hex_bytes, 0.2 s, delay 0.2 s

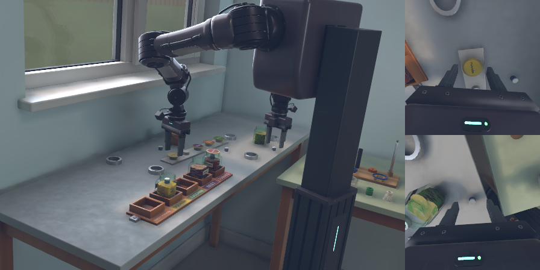R 362 565 1829, -1 100 0, 68 0 -73, 60. L -54 557 1599, 0 100 0, -68 0 73, 62. Base. Camera 1421, 3 29 96, 100 -9 0

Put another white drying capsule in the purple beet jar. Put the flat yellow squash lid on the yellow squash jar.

7FF807808800800800BBB8077FE80D8008008006FB800800800
